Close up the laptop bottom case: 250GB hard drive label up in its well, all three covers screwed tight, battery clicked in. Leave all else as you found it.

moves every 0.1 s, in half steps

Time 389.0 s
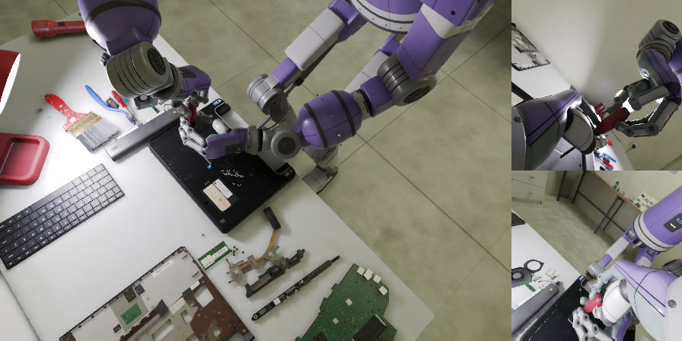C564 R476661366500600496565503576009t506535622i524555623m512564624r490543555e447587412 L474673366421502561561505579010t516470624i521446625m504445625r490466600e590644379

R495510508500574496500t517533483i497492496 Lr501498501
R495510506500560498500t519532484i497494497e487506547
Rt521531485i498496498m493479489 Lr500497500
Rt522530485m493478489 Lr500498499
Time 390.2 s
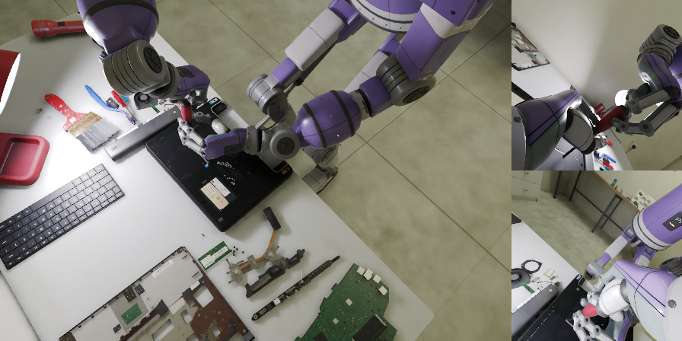C564 R476662367500600496561503579000t528551618i522556624m506553623r490543555e447588414 L474673366420502561561505579011t516470624i520444627m504445626r490465600e589644379

R496502496502458504500t489498502i500494499m499497499 Lm500503498
Rt488495503i500496499m500499500 Lm501504497
Rt488492503i500497499m501500500 Li500508497
Rt489491504i500498499m501501501
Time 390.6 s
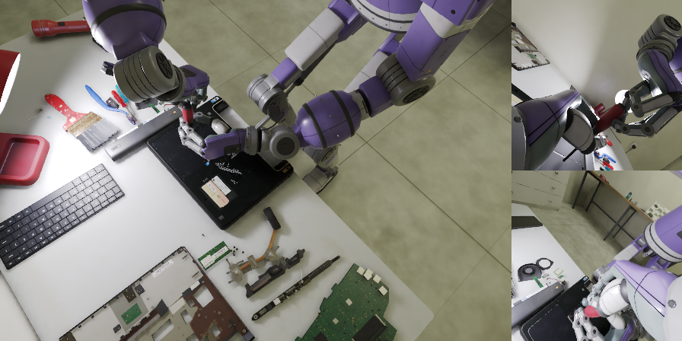C564 R475662367500600497550503586000t522546621i523557625m506555624r490543555e448587410 L474673366421502561561505579007t516470624i520449625m505448624r490465600e589644379

Rt490491503i500499499m500501500r500499502 Lm500501499
Rt496495502i500499500r500499503 Lm499498501
R500500500500498500500t499497501m500500501r500499503 Lm499497502
R500500502t499493501i501505501m500505501r500499504
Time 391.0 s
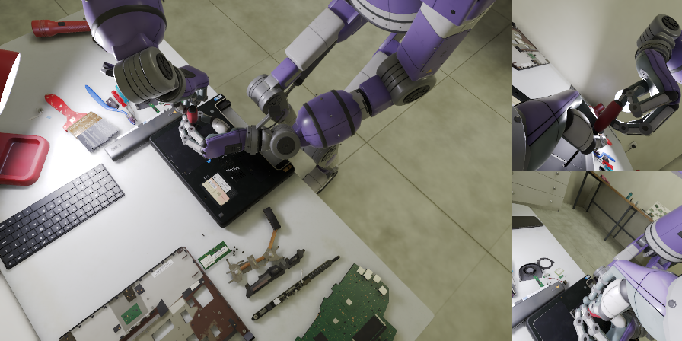C564 R475662367500600497550503587002t516539623i523556625m506556625r490542558e448587410 L474673366421502561561505579006t516470624i520452623m504446625r491466599e589644379

R500498502500498500500t499485501i501514501m500513501r500499505 Lr499499500
R498498502t499481501i500518500m500518500r500499506 Lr499498500
R496498502500498500500t500485501i500514500m500514500r500499505
R496496504 Lr500500501
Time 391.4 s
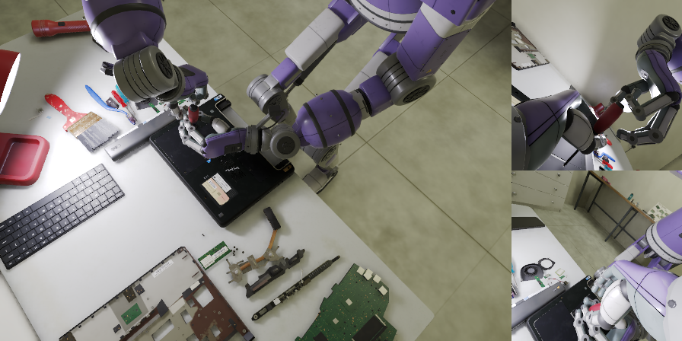C564 R474661367500600497549503587038t515520625i524574625m506574625r490540565e448587410 L474673366421502561561505579005t516470624i520453623m504446625r490464599e589644379

R498496504500498500500
R498494502500498500500i500501500 L498500502r501501500
R498494500500498500500 L496500502r502501500
R498494500500498500500 L494500503
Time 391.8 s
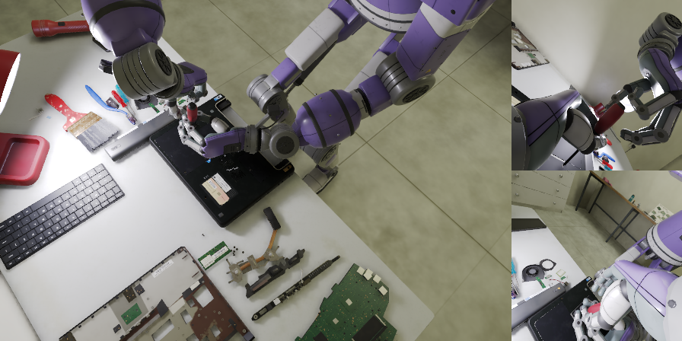C564 R474660368500600496548503588042t515518625i524575625m506575625r490540566e448586410 L474673366421502561561505579005t516470624i520453623m504446625r491466599e589644379

R500494502500498500500 L494500503
R500494502500498500500 L494500501r500499501
R500494500500498500500 L496500502r498498502
R500496500500498500500 Lr498497502
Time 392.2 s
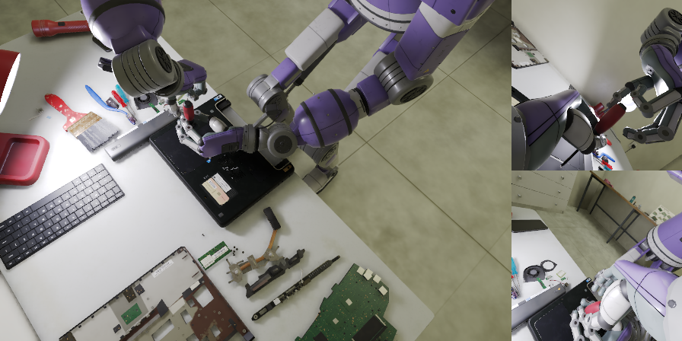C564 R474659368500600496546503589042t515518625i524575625m506575625r490540566e447585411 L473673367421502561561505579006t516470624i520453623m504446625r491466599e588644379

R500498500500498500500 Lr498496503
Lr499496503
hold
Lr500499502
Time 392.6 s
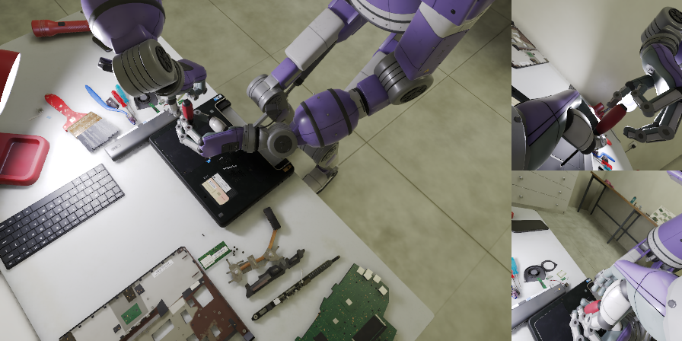C564 R474659368500600496546503589042t515518625i524575625m506575625r490540566e447585411 L473673367421502561561505579006t516470624i520452623m504446625r489463601e588644379

Lr501501501
Lr502503499
R502502502 L500500502r502504498
R504502504 L501500506r503504497e507500495
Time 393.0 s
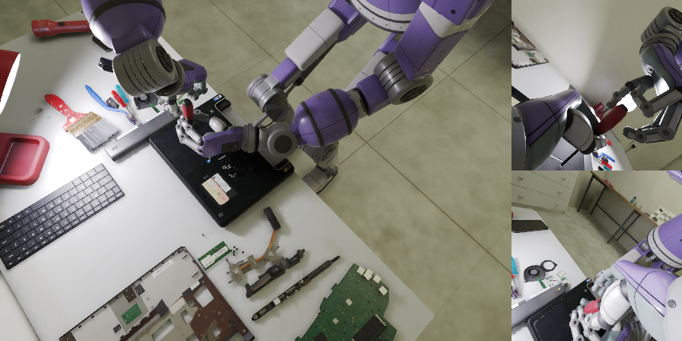C564 R474659368500600496546503589042t515518625i524575625m506575625r490540566e447585411 L473673367421502561561505579006t516470624i520453623m504446625r491467599e588644379

R505500509 L503500508t500501500r501502498e511500493
R505500511 L505500509t501500500r499499500e508500497
R503500510 L505500511t500499500r498497501
R503500506 L503500506t500499500
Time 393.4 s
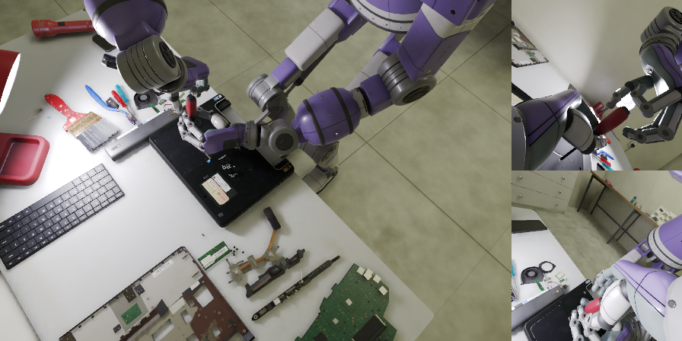C564 R475659370500600496546503589042t515518625i524575625m506575625r490540566e447585412 L473673369421502561561505579006t516470624i520453623m504446625r491466599e590644379

L502500502
hold
L500500500
hold
L500500502
R498500502500498500500 L502500502
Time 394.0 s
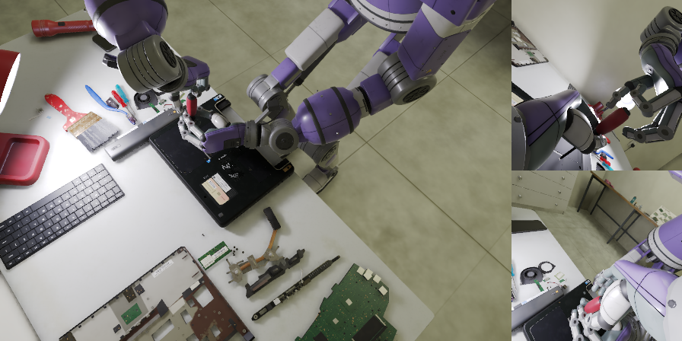C564 R475659370500600496545503589042t515518625i524575625m506575625r490540566e447585412 L474673370421502561561505579005t516470625i520453623m504446625r491465599e590644379

R500500504 L504500504
hold
R502500502 L500500502
hold
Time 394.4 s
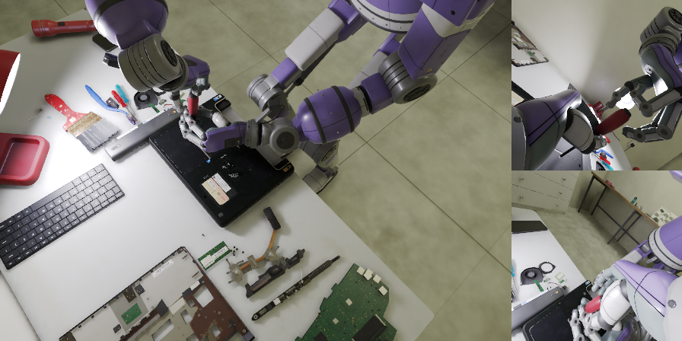C564 R475659371500600496545503589042t515518625i524575625m506575625r490540566e447585413 L474673370421502561561505579005t516470625i520453623m504446625r491465599e590644380

hold
hold
R500500500500458502500
R500500500500416504500e514486461 L498500502
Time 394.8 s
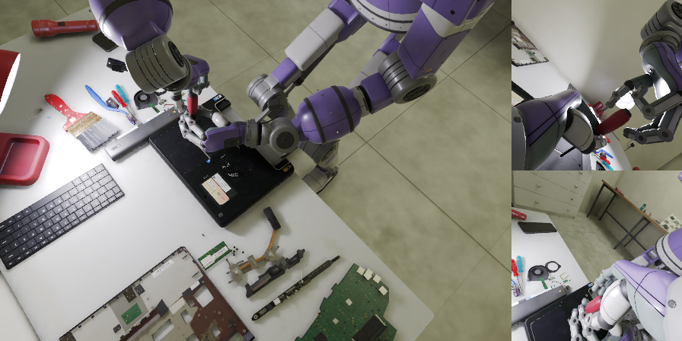C564 R475659371500600496526504597042t515518625i524575625m506575625r490540566e447585411 L474673370421502561561505579005t516470625i520453623m504446625r491465599e590644380

R502500498500398504500
R502500500502404504500 L498500500
R502500502502440504500 L498500500r500500501
L498500500
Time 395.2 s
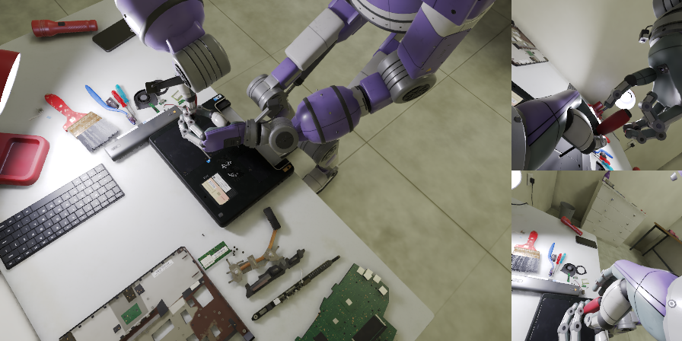C564 R476659371499600496471503596042t515518625i524575625m506575625r490540566e449582405 L474673370421502561561505579006t516470625i520453623m504446625r491465599e590644380

R500500500500498500500
Lr499500501
hold
hold
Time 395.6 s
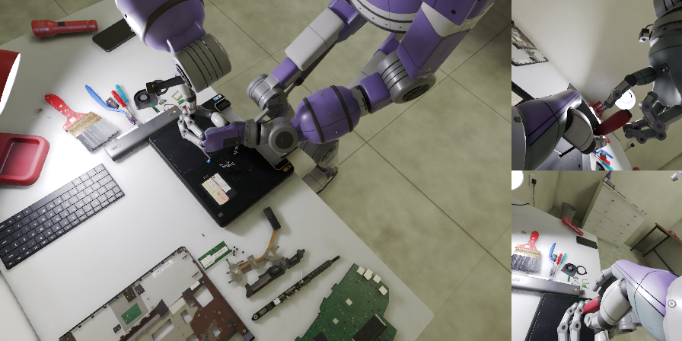C564 R476659371499600496471503596042t515518625i524575625m506575625r490540566e450582405 L473673370421502561561505579006t516470625i520453623m504446625r490466599e590644380

R504500496t500507500i500495500m500495500 Lt500501500r500499501
R509502495t500513500i500489500m500489500 Lt500503501
R511502495500502500500t500513500i500488500m500488500e505498488 Lt500503501r501498500
R506504497t500502499i500497500m500498500 Lt500499500
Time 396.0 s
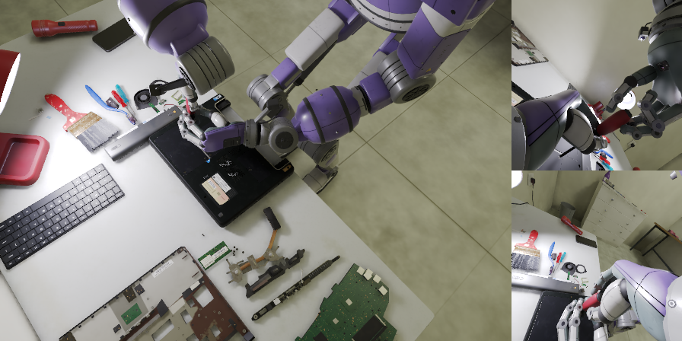C564 R477659370499600496472503596019t515530625i524565625m506565625r490540566e450582403 L473673370421502561561505579008t516473625i520453623m504446625r490465599e590644380

R504504498t501509497i499497499m500497498r500500499 Lr501499500
Rt502523490i498491496m499491495r500500497 Lr501500500
Rt505536482i497482493m499483492 Lr500501501
Rt505534482i498481493m499483492r500500497 L500500500r499502501
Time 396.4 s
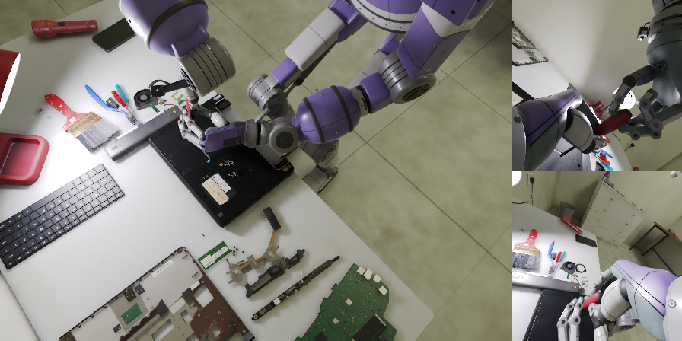C564 R478660370499600496472503596013t516536622i523565625m505564624r490540563e450582403 L473673370421502561561505579006t516471625i520453623m504446625r491465599e590644380

Rt504534483i498479493m500481492r500500497 Lr499502502
R500498500i497479492 Lr499501501
Rt504534482r500500497 Lt500499499r499500501
R500502498i496481492 Lt500498499r499499500
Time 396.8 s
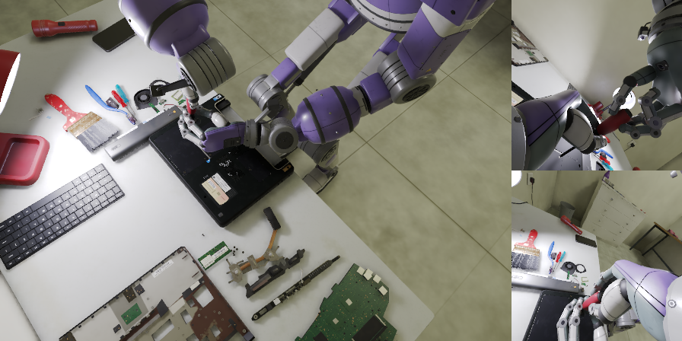C564 R478660370499600496472503596013t515535623i524563625m507564624r490540560e450582403 L474673370421502561561505579006t516470624i520453623m504446625r490467600e590644380

R500504498t505534482r500501497 Lt500499499r500497499
R500506500500502500500 Lr500496498
R500506500 Lt500501500r501496499
R500508500i497482493r500501499 Lt500500501r501498500
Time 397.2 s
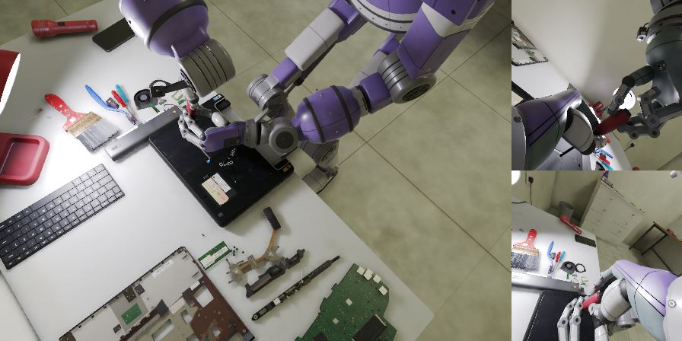C564 R478660370499600497473503596013t515535623i524563624m507564624r490541557e451583403 L474673370421502561561505579005t516470624i520453623m504446625r490463598e590644380

Lr501501501
R498508500498502500500 Lr500504502
Rt505533483m498482491r500501499 Lr499506500
Lr499505501
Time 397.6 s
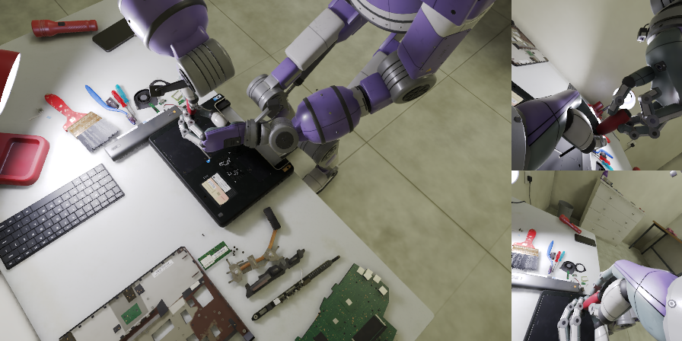C564 R477660370499600496474504596012t515536623i525563624m507564624r490542556e451583403 L474673370421502561561505579005t516470625i520453623m504446625r490467599e590644380

hold
Lr500499502
Rt506534482m500482492 Lt500500499r500495501
Lr500492501
Li500502500r500492501
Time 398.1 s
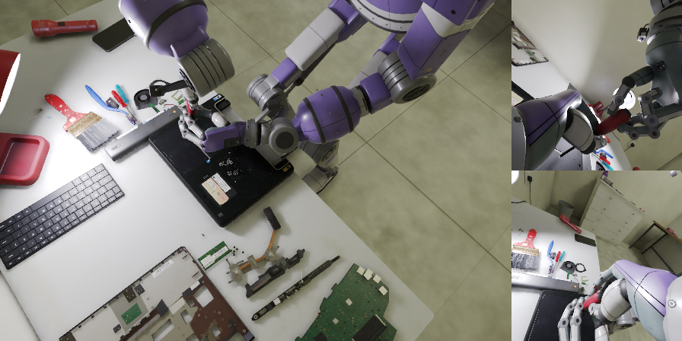C564 R477660370499600496474504596012t515536623i525562624m506564624r490543556e451583403 L474673370421502561561505579005t516470624i520453623m504446625r490467599e590644380

Li500501500r500492501
Li500500501r500496501
Li500496502r500500502
Li499492503r501507500
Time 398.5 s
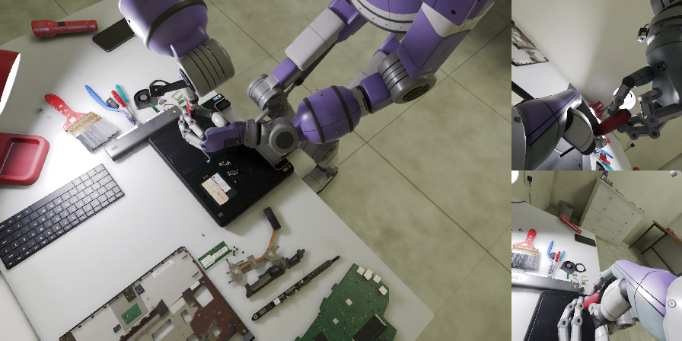C564 R477660370499600496474504596012t516536622i525562624m507564624r490543556e450583403 L474673370421502561561505579006t516470624i520452625m504446625r491460599e590644380

Li500494502r501508499
Lt500500501i500498500r500508499
Li501501499
Li500502499r498501501
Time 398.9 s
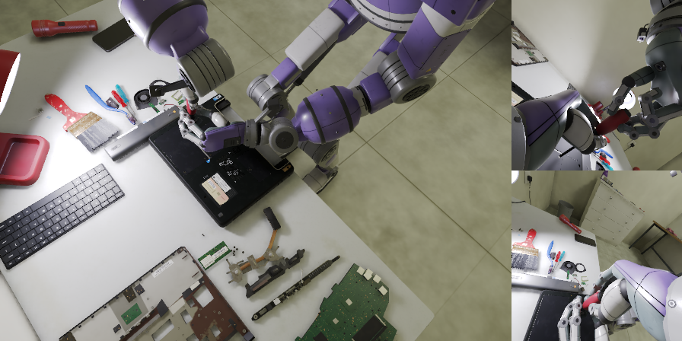C564 R477660370499600496474504596012t516536622i525562624m507564624r490543556e450583403 L474673370421502561561505579009t516470625i520447626m504446625r491470598e590644380

Lr498496501
Lr499492501
Lr500492501
Rt506533483i495482493 Lr500492501
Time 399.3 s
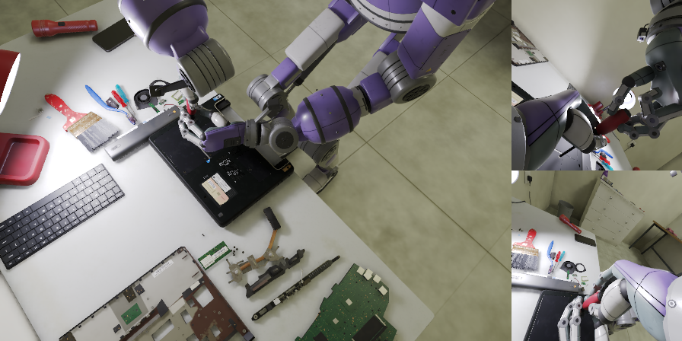C564 R477660370499600496474504596012t516536623i525562624m507564624r490543556e450583403 L474673370421502561561505579008t516470625i520448625m504446625r490463599e590644380

Lr500496502
R498506500500500498500 Lr501500503
R494506499500500496500t506534481i497481492m499481491 Lr502506500
R490506499498500496500 Lr502508499
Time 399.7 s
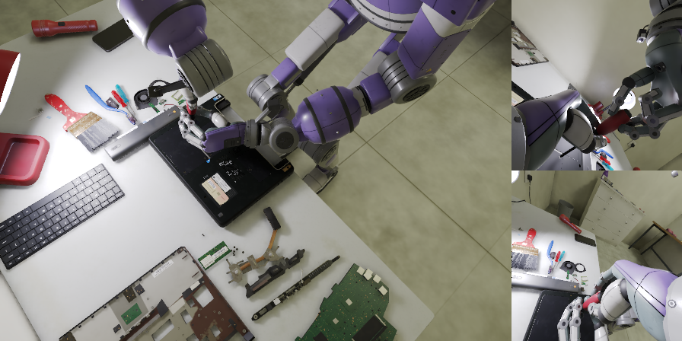C564 R477660370501600497474503596012t517536622i523562624m506564624r490543556e450583403 L474673370421502561561505579008t516471625i520448625m504446625r491462600e590644380

R490504499499500494500 Lt500499499r500508499
R490504501 Li501499500r499504499
Li501498500r499499500
R496504500500500498500 Lr499496500
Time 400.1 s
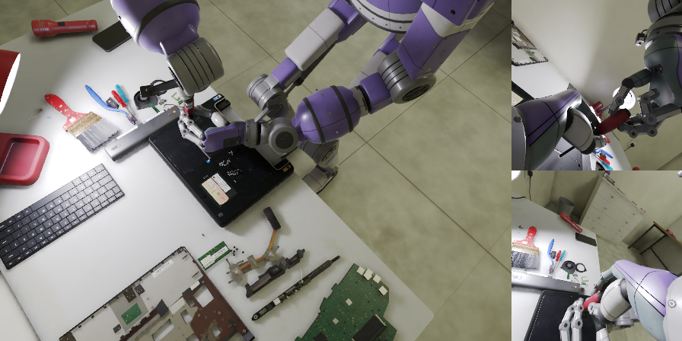C564 R475660370503600496474504596012t517536622i524562624m507564624r490543556e449583405 L473673370421502561561505579008t516469624i521448625m504446625r491469598e590644380

hold
Li500499500r500498501
Rt504534482
Rr500496502
hold
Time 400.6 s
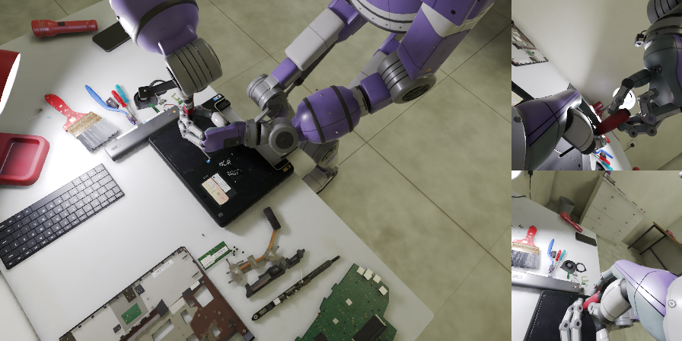C564 R475660370504600497474504596012t517536622i524562624m507564624r490543556e449583405 L474673370421502561561505579008t516469624i521446625m504446625r490466599e590644380

Rr500496502
hold
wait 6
R500496500
R500488498 L500500498
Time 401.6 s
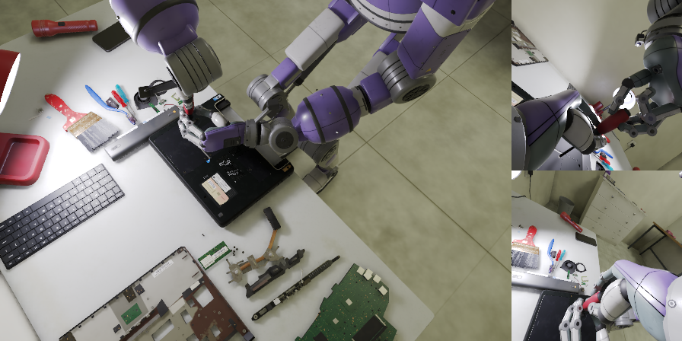C564 R475660370504600497474504596012t517536622i524562624m507564624r490538558e449582405 L474673370421502561561505579008t516469624i521446625m504446625r491466599e590644380

R507488493 L507500493
R516494483 L516500483
R527498471 L527500473
R534500463 L534500463
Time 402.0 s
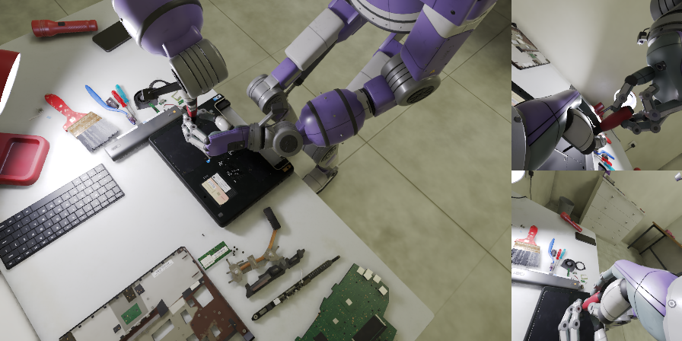C564 R478658367504600497474505596012t517536622i524562624m507564624r490538558e451583402 L477673367421502561561505579008t516469624i521446625m504446625r491466599e592644378

R538500460 L536500457
R536500459 L534500459
R527500467498500500500e523500466 L527500469
R520500478 L520500478
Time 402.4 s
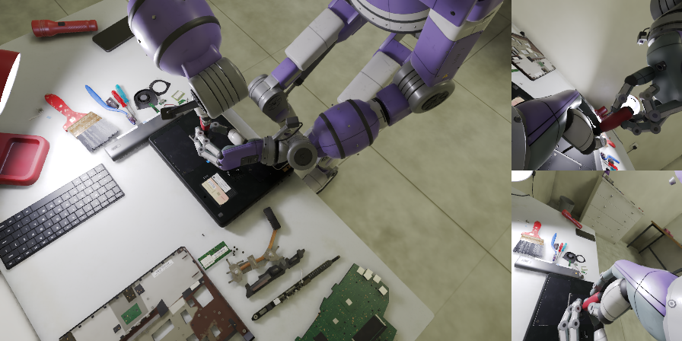C564 R486658358504600496474505596012t517536622i524562624m507564624r490538558e457584393 L484673359421502561561505579008t516469624i521446625m504446625r491466599e598643374

R509500489 L511500489
hold
R500500500
hold
hold
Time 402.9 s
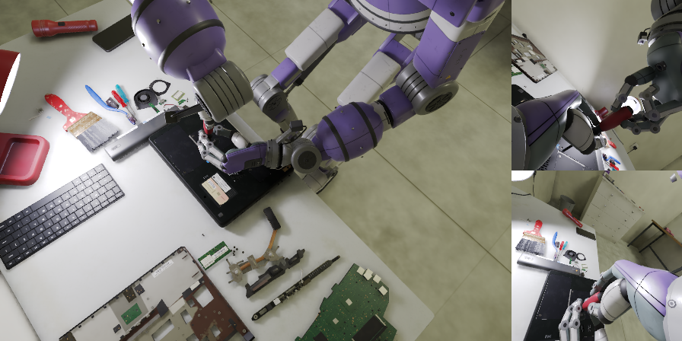C564 R487658357504600496474505596012t517536622i524562624m507564624r490538558e458584392 L485673357421502561561505579008t516469624i521446625m504446625r491466599e599643373

R502500504 L502500504
R503500506 L503500506
R504500504 L504500504
hold
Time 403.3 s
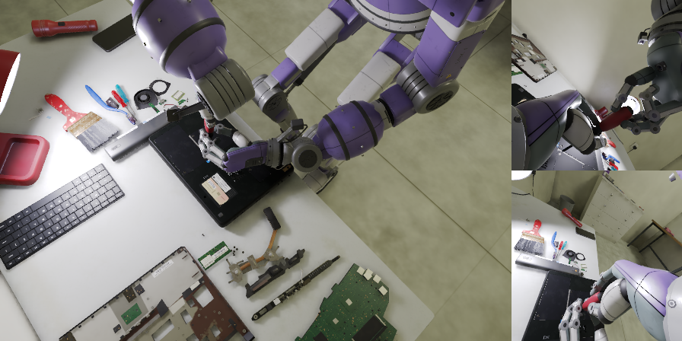C564 R488658358504600496474505596012t517536622i524562624m507564624r490538558e458584392 L486673358421502561561505579008t516469624i521446625m504446625r491466599e599643374

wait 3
R502502502 L502500502
R502504502
R500504500
R500506500
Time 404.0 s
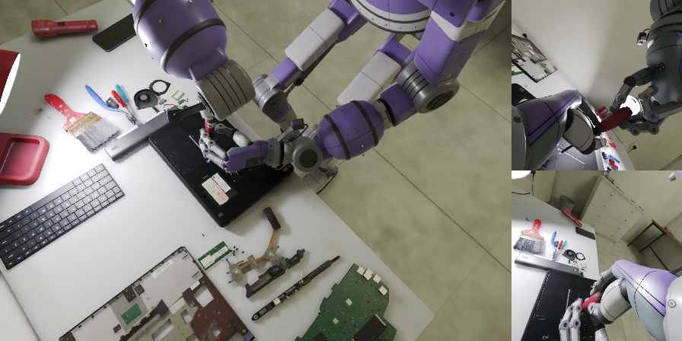C564 R488659358504600496474505596012t517536622i524562624m507564624r490538558e458585392 L486673358421502561561505579008t516469624i521446625m504446625r491466599e600643374

R500508500
R500508500
L500500498
hold
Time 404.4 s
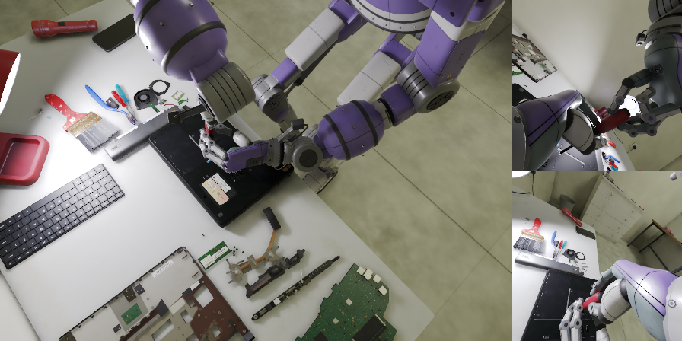C564 R488660358504600496474505596012t517536622i524562624m507564624r490538558e458585392 L486673358421502561561505579008t516469624i521446625m504446625r491466599e599643374

R500504500
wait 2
R498504500500546500500
R496504500500592498500e483520532 L498500498
R494504499500614496500
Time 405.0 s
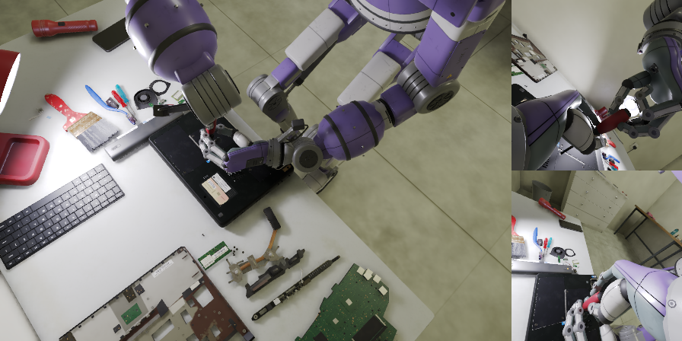C564 R488660358503600495505505600012t517536622i524562624m507564624r490538558e457587395 L486673358421502561561505579008t516469624i521446625m504446625r491466599e599643374

R494504501498612496500e468520561
R496506502500616496500 L498502500
R496506502500616496500e466516579
R496506502500614496500 L498500498
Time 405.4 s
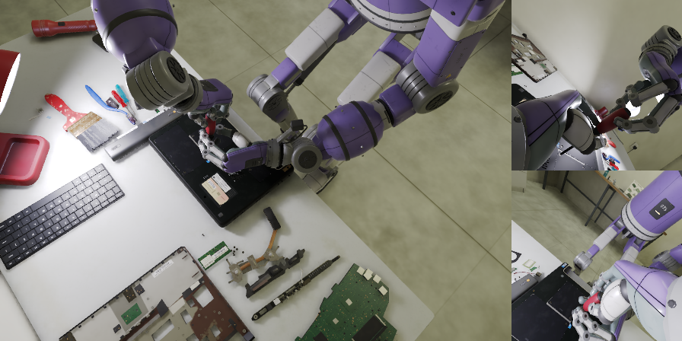C564 R487660358500600493577504563012t516536622i524562624m507564624r490538558e450591409 L485673358421502561561505579008t516469624i521446625m504446625r491466599e599643374

R496506502498612496500e468512595 L498500498
R496506502499612494500 L498500498
R496506502501612494500e480504598
R498506504501612494500 L498500498
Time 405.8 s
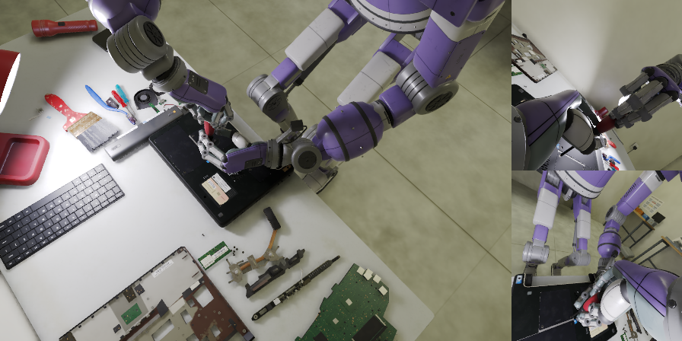C564 R486660358498600494599501487012t516536622i524562624m507564624r490538558e444593429 L485673357421502561561505579008t516469624i521446625m504446625r491466599e599643373

R500506504500606496500
R502506504500602496500
R504506502501596494500e517542570
R506506503499596494500e541586572
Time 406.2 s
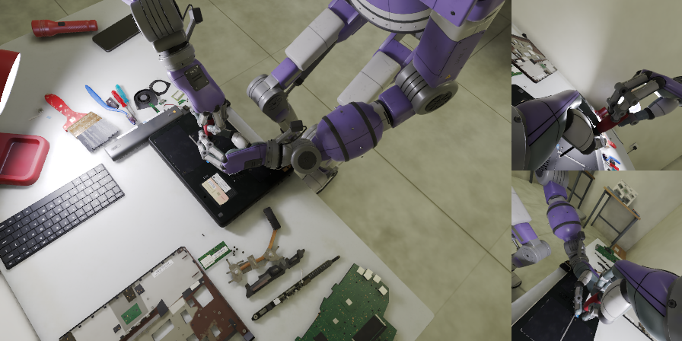C564 R486660358497600495571499430012t516536623i523562624m507564624r490538558e445595444 L485673357421502561561505579009t516469624i521446625m504446625r491466599e599643373

R502506502498604496500e560606564
R500506502500608496500
R500506500499612494500
R500506498498614496500
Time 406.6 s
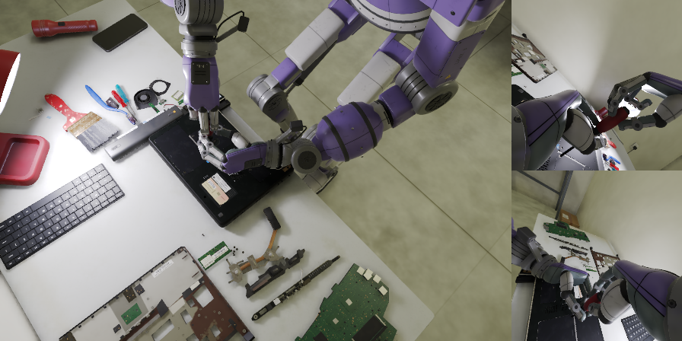C564 R487660358498600497504497400012t516536623i524562624m507564624r490538558e457615453 L485673357421502561561505579009t516469624i521446625m504446625r491466599e599643373

R502506498498614496500
R502506498498614496500e588586441
R502506498498616496500 Li501500500
R502504498500598496500e582554428
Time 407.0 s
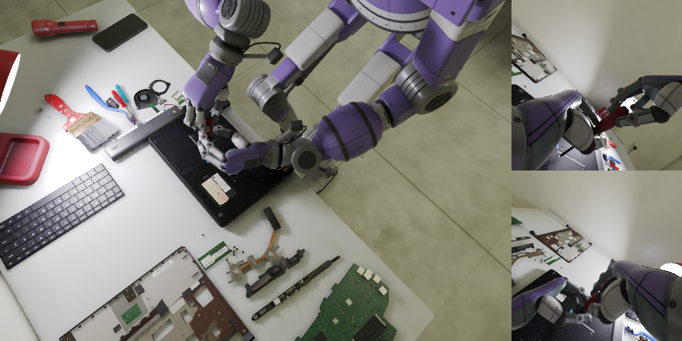C564 R487660358499600495423497437012t516536622i524562624m507564624r490538558e475633442 L485673357421502561561505579009t516469624i521445625m504446625r491466599e599643373

R502504500500556498500
Li499501500
hold
hold
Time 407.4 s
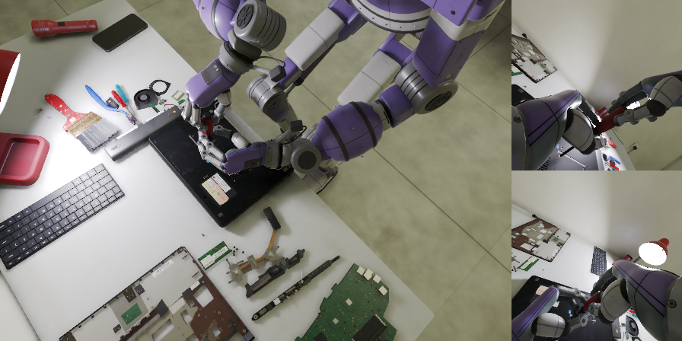C564 R487660358499600495410497457012t516536622i524562624m507564624r490538558e480636436 L485673357421502561561505579009t516469624i521446626m504446625r491466599e598643373

Rt503522491i498489496m499488495
Rt500504499i500498500m500498500 Li500501499
Rt500499500i500501500m500501500
R500504500500498500500t500499500i500502500m500502500 Li501501499
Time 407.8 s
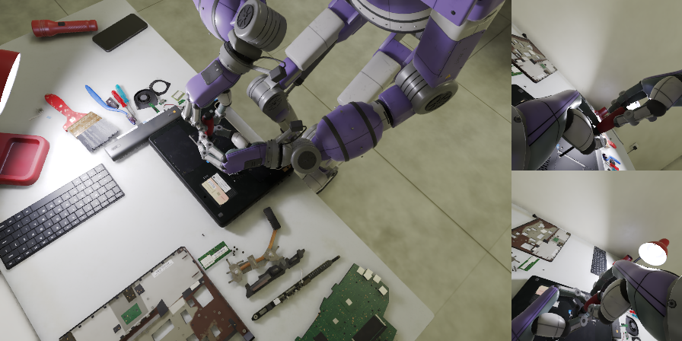C564 R488660357499600496410497457015t516533623i524563625m507565624r490538558e480636436 L485673357421502561561505579008t516469624i521446625m504446625r491466599e598643373

Rt500499500i500502500m500502500
R498502502500490500500t500498500i500503500m500502500 Li501499500
R498498502502456502500t500490500i500508500m500508500r500501502 Li500499501
R496492502502418502500t499485501i500510501m500509501r500501504e428452559 Li499499501
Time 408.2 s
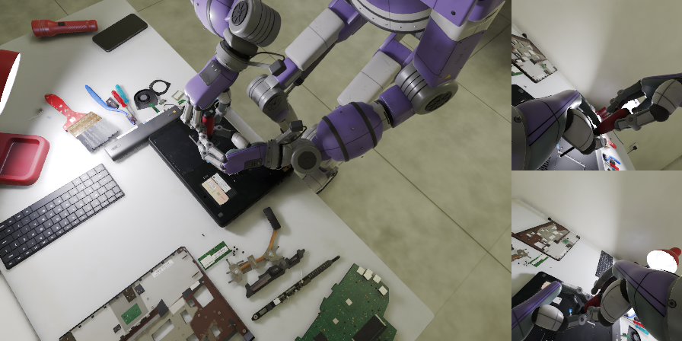C564 R487661358499600496417497445022t516530623i524567624m507569624r490538559e477634439 L485673357421502561561505579009t516469624i522446625m504446625r491466599e598643373

R496490504500396502500t499489501i500507501m500506501r500501506e408430571
R496490504500388502500r500501505e409414569
R498492502500388502500e421410550
R498496502500388502500r500501502e429410527
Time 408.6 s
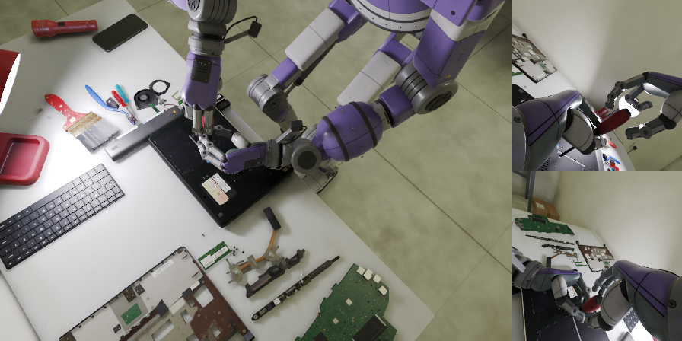C564 R487659358499600497490497400040t515519624i524574625m507575625r490540565e459618452 L485673357421502561561505579009t516469624i521445626m504446625r491466599e599643373

R498498502500392502500
R498498500500396502500
R496496498500400502500e458432462
R496496498500404500500
